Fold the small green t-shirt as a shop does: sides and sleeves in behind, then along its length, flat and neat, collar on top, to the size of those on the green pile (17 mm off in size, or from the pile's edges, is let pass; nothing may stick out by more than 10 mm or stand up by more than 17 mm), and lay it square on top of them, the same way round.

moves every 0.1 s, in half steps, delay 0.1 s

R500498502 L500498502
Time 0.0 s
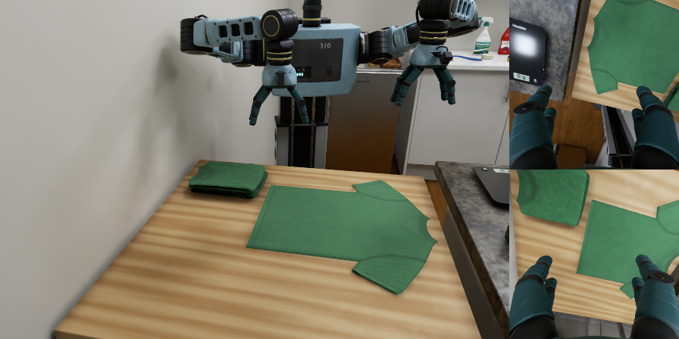C526 R514580486500600500600500504112t519434631i519566631m481566631r481434631e458536538 L605571491500600500400500496112t519566631i519434631m481434631r481566631e648529553

L499498504
R501500504 L501498506 B501501498
R505500505500498500500 L503500511500498500500 B502502496
R507500506 L507500514 B503503493
R511500507500496500500 L510500519500496500500 B504504492
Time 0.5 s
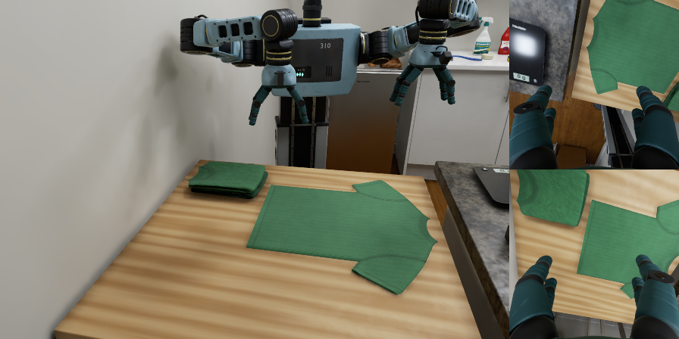C526 R513580486500600500600500503112t519434631i519566631m481566631r481434631e459536538 L604571491500600500400500497112t519566631i519434631m481434631r481566631e648529553

R511498507500494500500 L511498523500494500500 B505504490
R512498509500494500500 L512498527500494500500 B505505488
R514498509500492500500 L514498532500492500500 B506506486
R516500511500492500500 L513500535500492500500 B507507484
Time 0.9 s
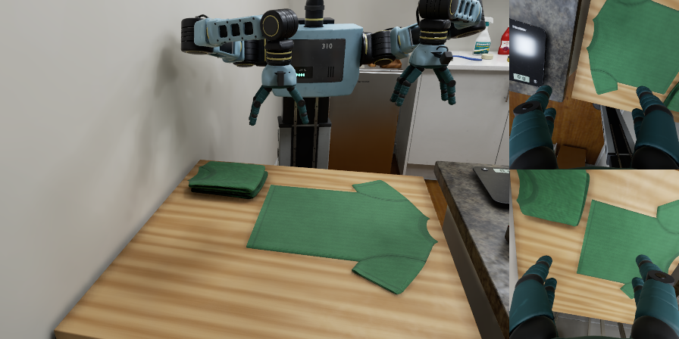C526 R513580486500600500600500503112t519434631i519566631m481566631r481434631e459536539 L604571491500600500400500497112t519566631i519434631m481434631r481566631e652529550

R520500512500492500500 L517500538500492500500 B508508483
R523500510500490500500 L519500540500490500500 B509508481
R522498512500490500500 L521498544500490500500 B509509480
R524498514500488500500 L521498548500490500500 B510509478
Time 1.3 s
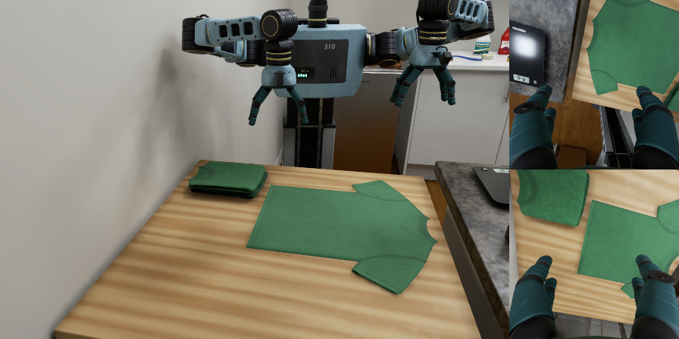C526 R513580485500600500600500503112t519434631i519566631m481566631r481434631e460536539 L604571490500600499400500497112t519566631i519434631m481434631r481566631e657530545

R524498516500488500500 L521498551502488500500 B510510477
R526498515498488500500 L524498553502488500500 B511510476
R527500513498488500500 L524500553502488500500 B511511476
R527500514500488500500 L525500554500488500500 B511511476
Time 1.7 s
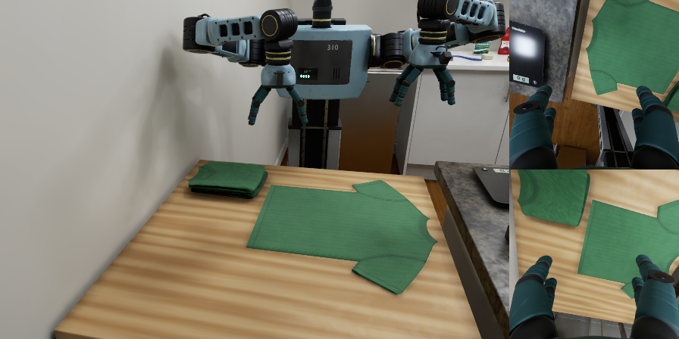C526 R513580486500600500600500503112t519434631i519566631m481566631r481434631e460536540 L604571490500600500400500497112t519566631i519434631m481434631r481566631e662532538

R529500516500488500500 L526500556500488500500 B511511475
R529498518500488500500 L525498557500486500500 B512511474
R527498517500488498500 L524498557502486500500e531510535 B512511474
R526500514500486498500 L523498556502486498500 B512511475
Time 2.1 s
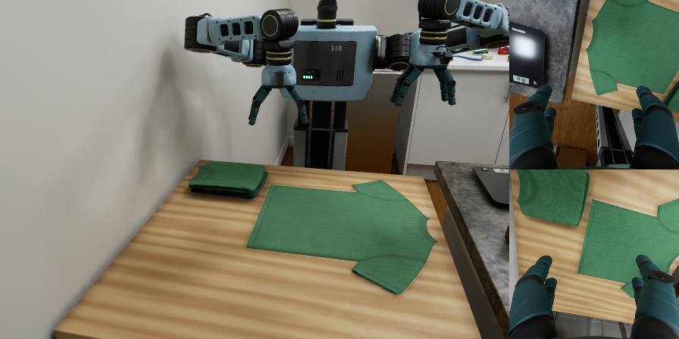C526 R513580486500600500600500502112t519434631i519566631m481566631r481434631e461536541 L604571490499600499400499497112t519566631i519434631m481434631r481566631e667534531

R526500514500486500500 L524500556502488498500 B511510475
R528500515500486500500 L523498558500488498500 B511510476
R527498517500488500500 L524498555500488500500 B511510476
R525498517500488500500 L523498553500488500500 B511510477
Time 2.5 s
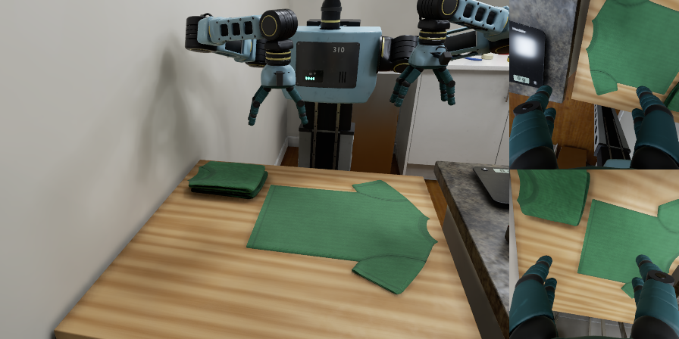C526 R513580485500600500600500503112t519434631i519566631m481566631r481434631e462536542 L604571490500600499400500497112t519566631i519434631m481434631r481566631e670537523

R525500514500488500500 L523500548502488500500 B510510478
R523500512500490500500 L520500546502490500500 B509509479
R524500514500490500500 L519498546502490500500 B509509480
R520498514500490498500 L517498544500490500500 B508508482
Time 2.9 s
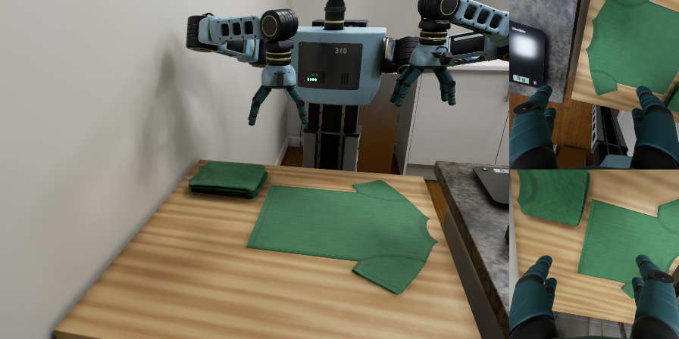C526 R513580485499600500600501503112t519434631i519566631m481566631r481434631e463535542 L604571490500600500400500497112t519566631i519434631m481434631r481566631e671540518

R518498512500492498500 L515498540502492500500 B507507484
R516500512500492500500 L515500536500492500500 B507506485
R514500512500494500500 L513498532502494500500 B506506487
R512500508500494500500 L511498529500494500500 B505505489
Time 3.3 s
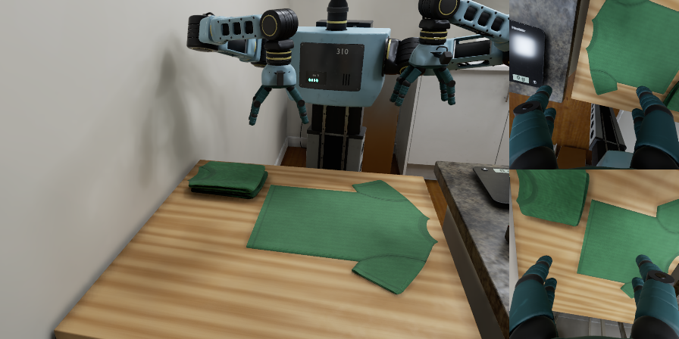C526 R513580486500600500600500503112t519434631i519566631m481566631r481434631e463535543 L604571491499600500400499497112t519566631i519434631m481434631r481566631e673542512

R511498506500494500500 L510498523500494500500 B504504491
R510498508 L508498521 B504503492
L503498516 B502503494
L502500512502498498500 B501502497
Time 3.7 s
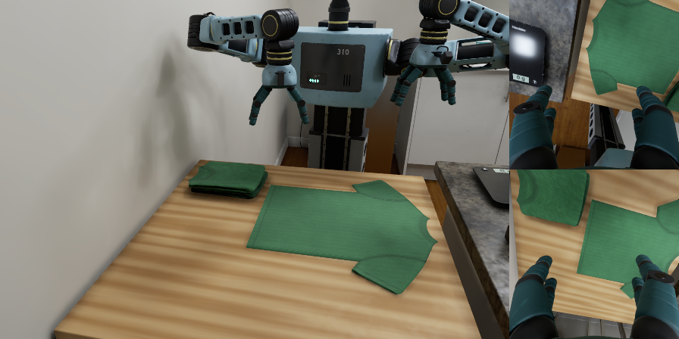C526 R513580486500600500600500503112t519434631i519566631m481566631r481434631e463535543 L604571491499600500400499497112t519566631i519434631m481434631r481566631e673544508

R501500504
hold
L499498504500500500500
hold
hold
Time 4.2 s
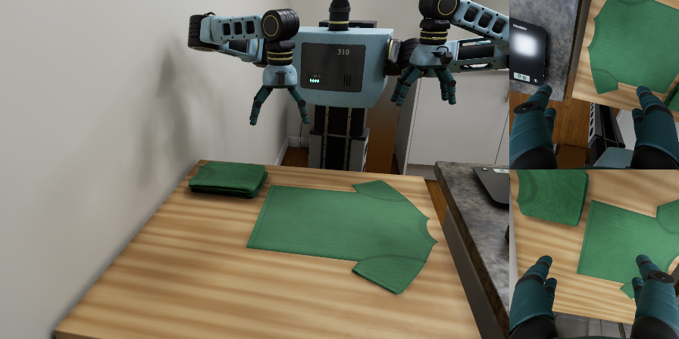C526 R514580486500600500600500503112t519434631i519566631m481566631r481434631e464535543 L605571491500600500400500496112t519566631i519434631m481434631r481566631e673544508

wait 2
L498500502
R498500502e498494498 Le502492502
Re498486498 Le505486503
R498502502e495480497 L499500504e507478505
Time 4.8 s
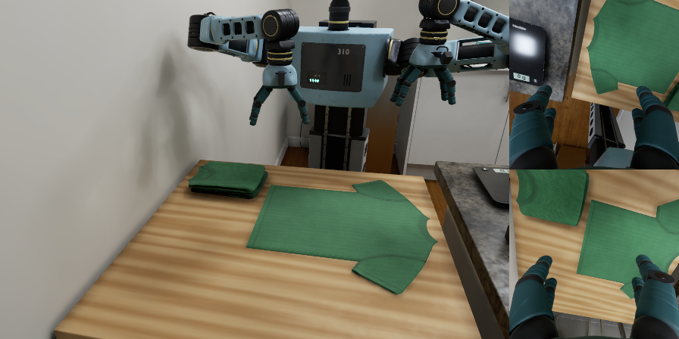C526 R514580486500600500600500503112t519434631i519566631m481566631r481434631e463534543 L605571491500600500400500496112t519566631i519434631m481434631r481566631e674544508

Re493476497 Le507474507
R499500504e493472497 Le508470509
Re495470497 Le508468509
Re495470497 Le508468509
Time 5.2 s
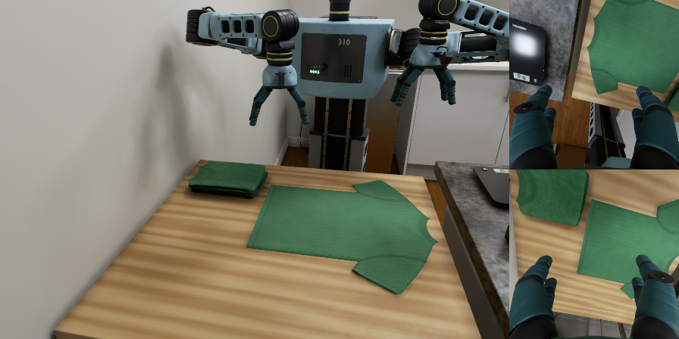C526 R514580486500600500600500503112t519434631i519566631m481566631r481434631e462530542 L605571491500600500400500496112t519566631i519434631m481434631r481566631e675539509

Re495472497 Le506468509
Re497474496 Le506470507
R499498504e498478498 L500496502e505472505
Re500482498 Le503478504
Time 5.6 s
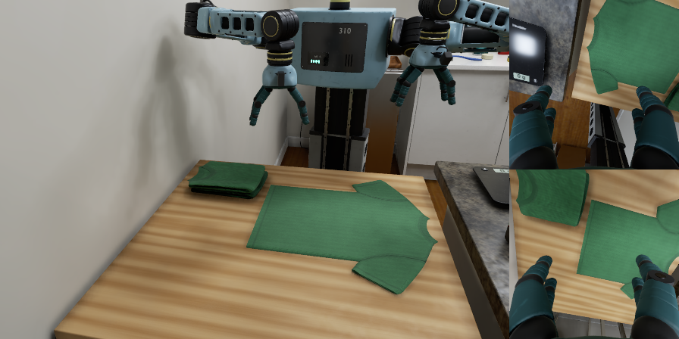C526 R514580486500600500600500503112t519434631i519566631m481566631r481434631e462526542 L605571491500600500400500496112t519566631i519434631m481434631r481566631e676534511

R499496504
hold
hold
hold
R500498502e504482501
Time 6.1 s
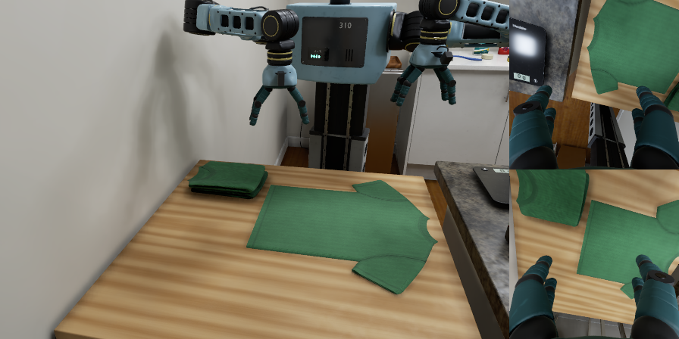C526 R514580486500600500600500503112t519434631i519566631m481566631r481434631e462524542 L605571491500600500400500496112t519566631i519434631m481434631r481566631e676533511

Re511456504
Re518430509
Re527416511 L499498504
Re535412511
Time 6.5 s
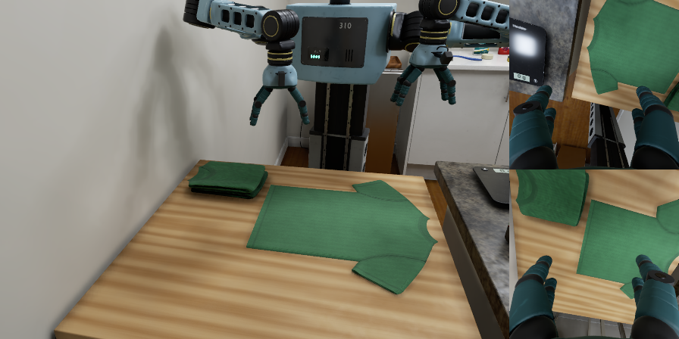C526 R514580486500600500600500503112t519434631i519566631m481566631r481434631e464515543 L605571491500600500400500496112t519566631i519434631m481434631r481566631e676533511

Re539418510
R496498503
Re519466504
hold
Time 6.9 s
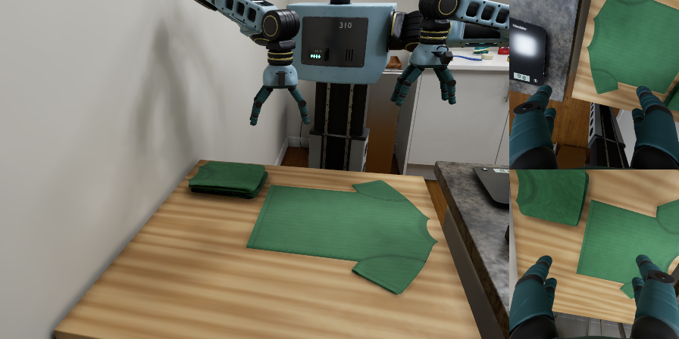C526 R514580486500600500600500503112t519434631i519566631m481566631r481434631e468506544 L605571491500600500400500496112t519566631i519434631m481434631r481566631e676533511

hold
hold
hold
R499506506500494500500t500509500i500491500m500491500r500509500 L494508499500494500500t500490500i500510500m500510500r500490500
R500514510500490500500t500512500i500488500m500488500r500512500 L489520494500490500500t500488500i500512500m500512500r500488500
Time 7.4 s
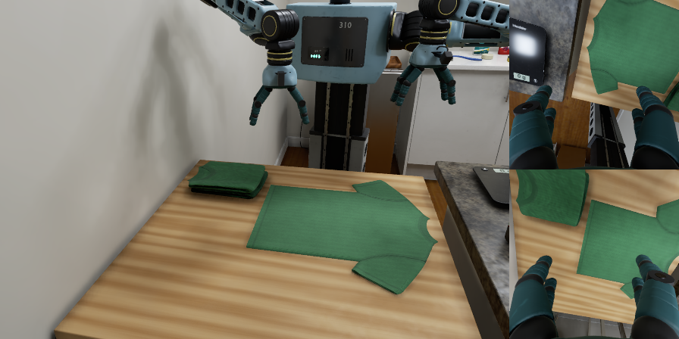C526 R514580486500600500600500503112t519434631i519566631m481566631r481434631e469504545 L605571491500600500400500496112t519566631i519434631m481434631r481566631e676533511

R499524516500484500500t500511500i500489500m500489500r500511500 L482530489500484500500t500489500i500512500m500512500r500488500
R500530518500480500500t500511499i500490499m500490499r500510499 L479536488500480500500t500489500i500511500m500511500r500489500
R498534521500476500500t500511500i500489500m500489500r500511500 L477540488500476500500t500489500i500511500m500511500r500489500
R500536522500474500500t500511500i500489500m500489500r500511500 L477544488498474500500t500489500i500511500m500511500r500489500
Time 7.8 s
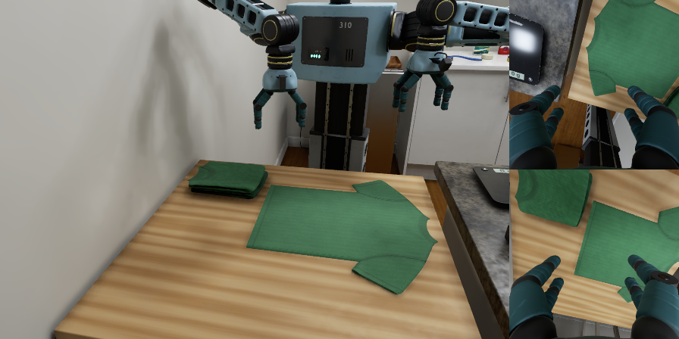C526 R514583487500600500599500510090t519447631i519554631m481554631r481446631e468505545 L603575490500600501401500489090t519553631i519447631m481447631r481553631e675532509

R501538524500474500500t500512500i500488500m500488500r500512500 L478548490498474500500t500489500i500511500m500511500r500489500
R501540524500472500500t500512500i500489500m500489500r500511500 L476552493498472500500t500489500i500511500m500511500r500489500
R501542524500470500500t500512500i500489500m500489500r500511500 L476554495498470500500t500489500i500511500m500511500r500489500
R499544527500468498500t500512500i500488500m500488500r500512500 L477558497500468500500t500488500i500511500m500511500r500489500
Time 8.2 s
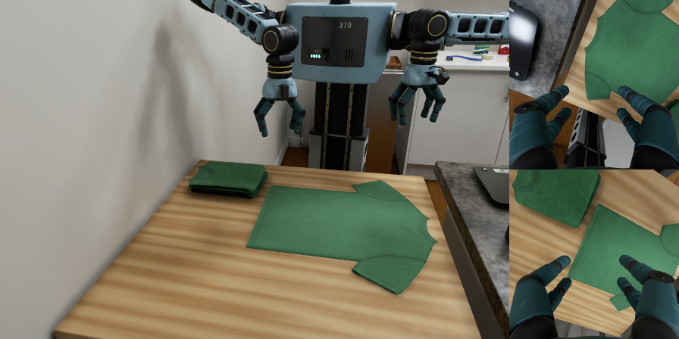C526 R514589490499600500597501525063t519462631i519541631m481541631r481459631e467507544 L599582487500600500403500475064t519539631i519459632m481459632r481541631e673532506

R500548529500468498500t500511500i500488500m500488500r500512500 L479560498500468500500t500488500i500512500m500512500r500488500e479496476
R500548529500466500500t500505500i500489500m500489500r500511500 L480564502500466500500t500494500i500511500m500511500r500489500e483498477
R502550528500466500500t500504500i500494500m500494500r500506500 L481566506498466500500t500496500i500506500m500506500r500494500e481496477
R502550528500464500500t500503499i500497499m500497499r500503499 L482570512498466500500t500497499i500504499m500504499r500497499e479504476
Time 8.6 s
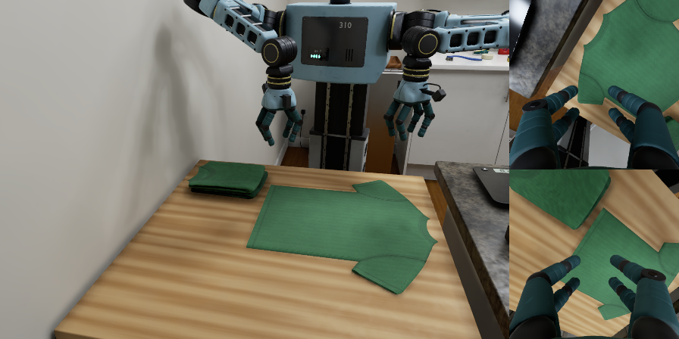C526 R514598495500600500590500544037t519474631i519527632m481527632r481473632e465511544 L595594486500600501410501456037t519526632i519473632m481473632r481527632e669531501

R502552530500464500500t500508498i500490497m500490497r500510497 L483572516498464500500t500498499r500498499e481508475
R500550531500466500500t500501500i500498500m500498500r500502500 L484568520498466500500t500499500e481510475
R500536522500474500500 L487550517500474502500i500501500m500501500r500499500e484508483
Rt500496501i500503501m500503501r500497501
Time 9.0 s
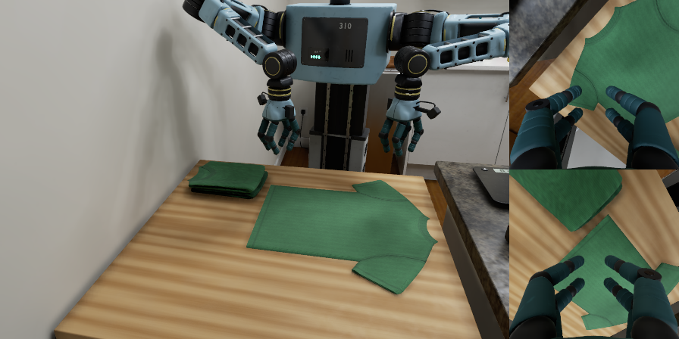C526 R515605498500600500581500559025t519480630i519521630m481521630r481479630e464514543 L593604488500600500419500441032t519524631i519476631m481476631r481525631e666532498

hold
hold
hold
hold
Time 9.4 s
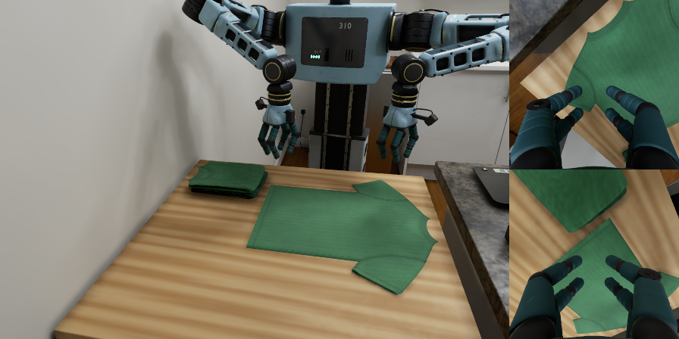C526 R515608500500600500577500564032t519476631i519524631m481524631r481476631e464515543 L592607489500600501423500436032t519524631i519476631m481476631r481524631e666533497

hold
hold
L499498504
R499498504
hold
hold
R498500502
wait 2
R500516510500490500500 L496520511498490498500
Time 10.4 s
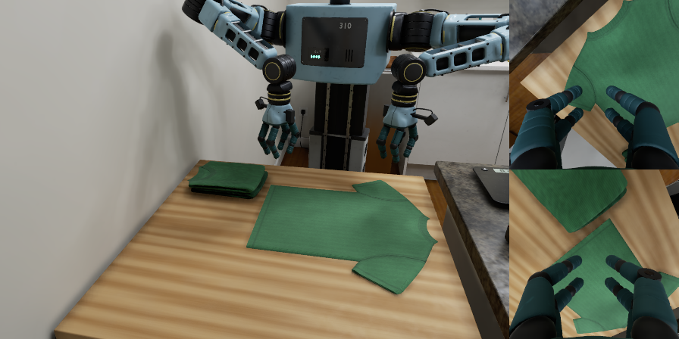C526 R514608500500600500577500564032t519476631i519524631m481524631r481476631e464515543 L592607489500600501423500436032t519524631i519476631m481476631r481524631e666533497

R500532520500478498500 L494542520498478498500
R502546528500468498500 L493558528500468500500
R500552531500464500500 L494560532500464500500
R500552531498464500500e500518492 L497558535500464500500e487528488
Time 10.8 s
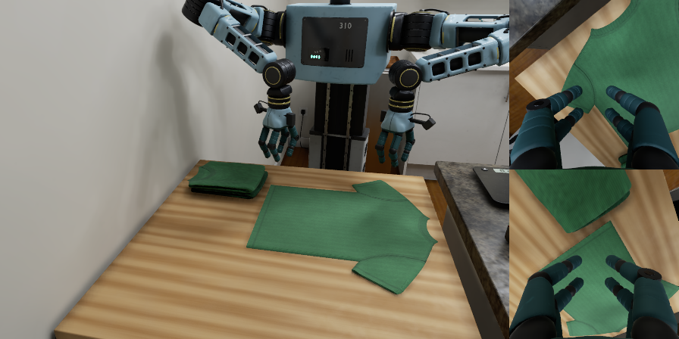C526 R515613502500600500569500572032t519476631i519524631m481524631r481476631e463518543 L591614492500600500431500428032t519524631i519476631m481476631r481524631e663535495

R502550528498464500500e504522489 L500556539500466500500
R502548528500466500500e496534493 L501552543500466500500
R502548528500466500500e491546496 L501550545500468500500
R501546526500468500500e487544498 L502544549500468500500e493530493
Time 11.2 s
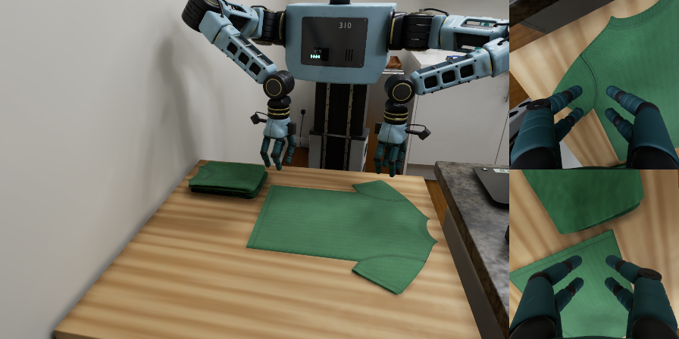C526 R515621507500600500554500584032t519476631i519524631m481524631r481476631e463523541 L591623498500600500446500416032t519524631i519476631m481476631r481524631e661539493

R501544526500470498500e490546500 L502542551500470500500e496538499
R501542524500472498500e486546503 L504538550498470502500e498536502
R501540524500472500500e492542502 L506536552498472500500
R500536522498474500500e491538504 L506530550500474500500
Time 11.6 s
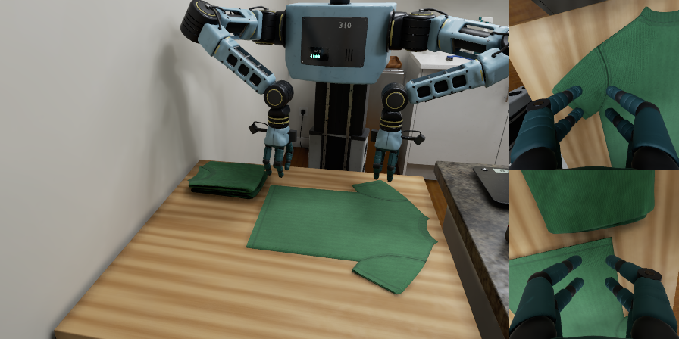C526 R515627510500600500541500591032t519476631i519524631m481524631r481476631e461528542 L591629504500600500460500409032t519524631i519476631m481476631r481524631e660543492

R500534520498476500500e493534504 L506528548500476500500
R500530518500480500500e495534503 L506526542500480500500
R501526514500482500500e495532503 L506524538500482500500
R500518510500488500500 L503516526
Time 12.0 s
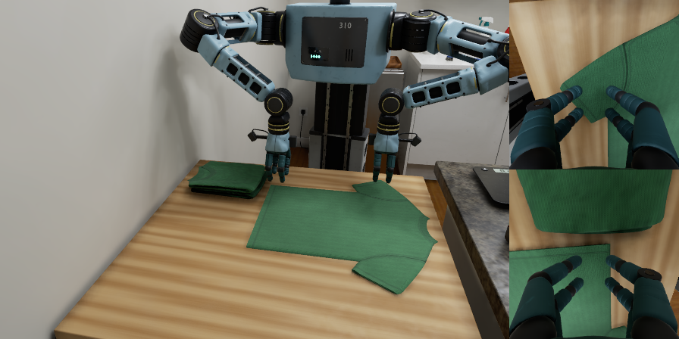C526 R515633513500600500528500596032t519476631i519524631m481524631r481476631e460534542 L592634511500600500473500404032t519524631i519476631m481476631r481524631e659547492

hold
hold
L501500504500498500500
hold
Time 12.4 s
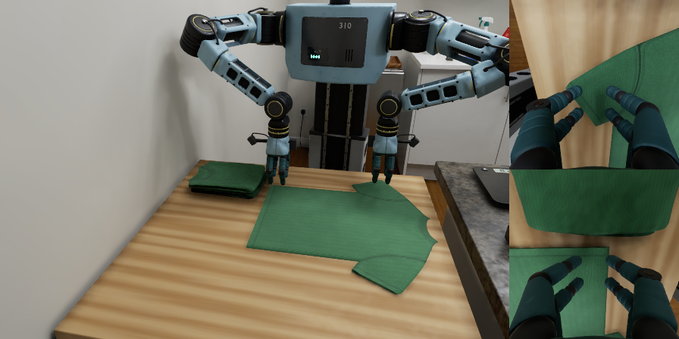C526 R515636514500600500522500597032t519476631i519524631m481524631r481476631e459537543 L593636514500600500477500403032t519524631i519476631m481476631r481524631e658549492

hold
hold
R500506502 L501502504
R502512502 L501508506
R502518500 L502514508
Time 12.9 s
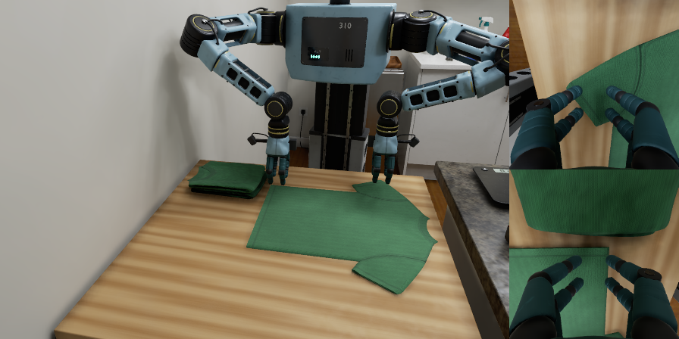C526 R515636514500600500522500597032t519476631i519524631m481524631r481476631e460537543 L593636515500600500478500402032t519524631i519476631m481476631r481524631e658549492

R502522500 L502518508
R502522500 L502520508
R502520500 L502518508
R502514500 L501512506
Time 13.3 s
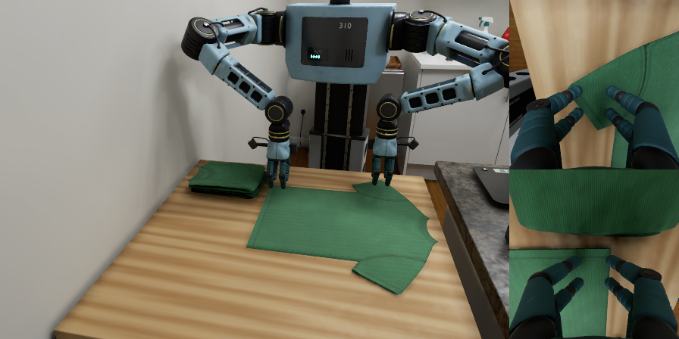C526 R516639514500600500522500597032t519476631i519524631m481524631r481476631e461539542 L593639515500600500478500402032t519524631i519476631m481476631r481524631e658551492

hold
hold
hold
hold
L500500502
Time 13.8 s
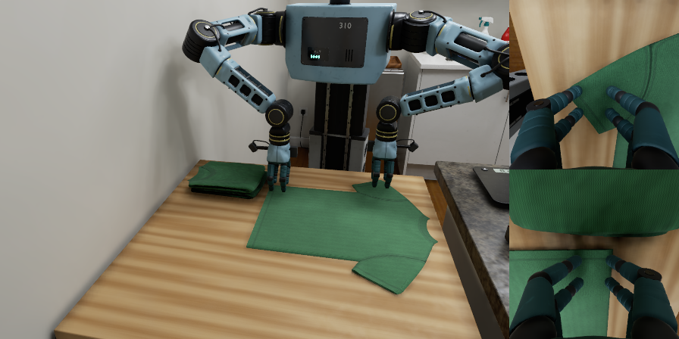C526 R516641513500600500522500597032t519476631i519524631m481524631r481476631e461540541 L593640516500600500478500402032t519524631i519476631m481476631r481524631e657552492

R500502502 L500502502
L500504502
R500504502 L500504502
R498506502 L498504502
R498506502 L498504502
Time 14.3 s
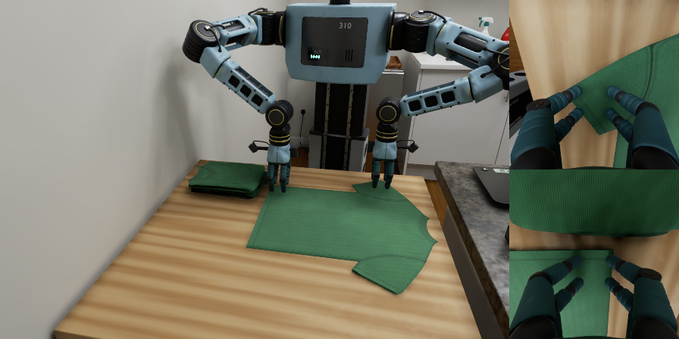C526 R516642513500600500522500597032t519476631i519524631m481524631r481476631e461541541 L594641516500600500478500402032t519524631i519476631m481476631r481524631e657552492

R498506502 L498506502
R500506502 L500506502
L500506502
R500504502 L500504502
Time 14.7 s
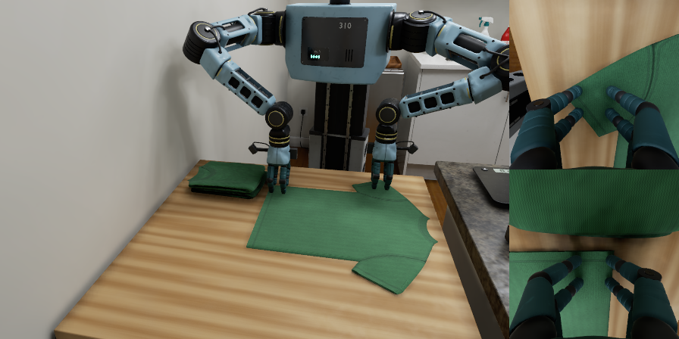C526 R516643513500600500522500597032t519476631i519524631m481524631r481476631e462541541 L594642516500600500478500402032t519524631i519476631m481476631r481524631e657552492

R500504502 L500504502
R498506502 L498504502
R498506502 L498506502
L498506502
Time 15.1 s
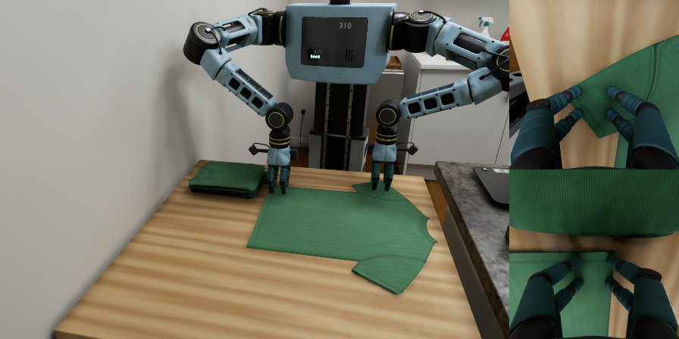C526 R516643513500600500522500597032t519476631i519524631m481524631r481476631e462542541 L593643516500600500478500402032t519524631i519476631m481476631r481524631e656553491

hold
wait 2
Rt500503499i500495499m500495499r500505499 Lt500497499i500504499m500504499r500496499
R500504500t500509498i500486496m500486496r500514496 L500504498t500492498i500511497m500511497r500489497
R500504498t500517494i500474490m500474490r500526490 Lt500485495i500522492m500522492r500478492
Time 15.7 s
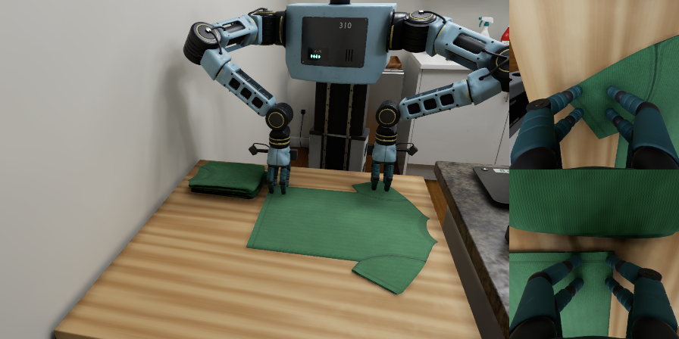C526 R516643513500600500522500597029t519477630i519522631m481522631r481478631e462542541 L593643516500600500478500402029t519523631i519477631m481477631r481523631e656553491

R500502498t500524489i500465481m500465481r500535481 L499502496t500478491i500531485m500531485r500468485
R497500496t500522490i500469482m500469482r500531482 L499500496t500477489i500532482m500532482r500468482
R497500496t500513495i500482491m500479489r500521489 L499500496t500486495i500519491m500520490r500479490
R497502496t500512496i500483492m500481490r500519490 L499502496t500488495i500516492m500518491r500481491
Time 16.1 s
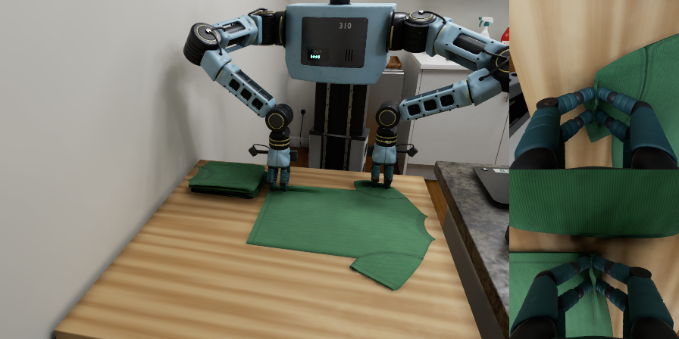C526 R516644512500600500522500597000t519489627i519506625m481508626r481492626e462542541 L593644515500600500478500402000t519510627i519494625m481492626r481509626e656553491

R497504496i500484492m500481491r500519491 L497504496t500489496i500515493m500517492r500483492
R499502496t500516493i500479487m500476486r500524486 L497504496t500485493i500520489m500522488r500478488
R499502494t500515493i500479488m500477487r500523487 L497504495t500486494i500519490m500521489r500479489
R499504494t500520489i500472481m500470479r500530479 L499504494t500480489i500527482m500529481r500471481
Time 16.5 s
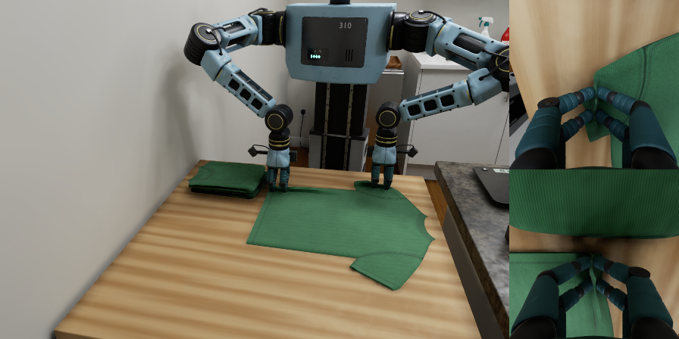C526 R516644512500600500522500597000t519490628i519506627m481508627r481492627e462542540 L593644514500600500478500402000t519510628i519494626m481492627r481508627e656553491

R497504495t500521488i500471479m500468478r500531478 L498504492t500479489i500528481m500530480r500470480
R497504495t500522488m500468477r500532477 Lt500478487i500529479m500532477r500469477
R497504495i500470479 L498504492i500530479r500468477
Lt500477487
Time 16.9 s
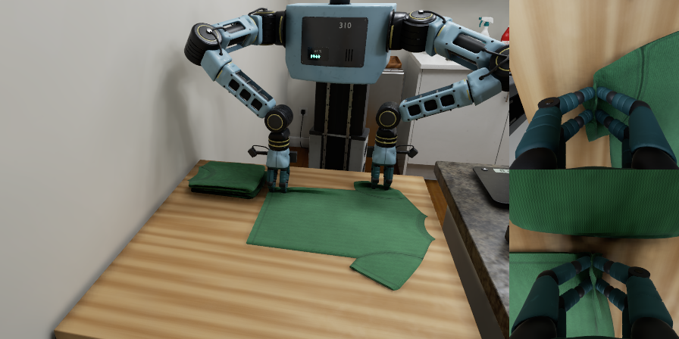C526 R515644511500600500522500597000t519490628i519506627m481508628r481492627e462542540 L593644513500600500478500402000t519510628i519494627m481492627r481508628e656553491

hold
Ri500470478
R500504500
hold
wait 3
